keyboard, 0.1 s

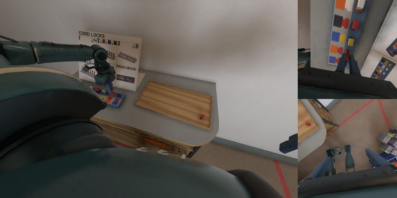R 336 249 51, 0 100 0, 77 0 -64, 110. L -214 448 474, 1 100 -1, 28 1 96, 13. Base. Head 40 48. Camera 1281, 0 74 67, 100 0 0

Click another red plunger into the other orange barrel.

L> f3 x13
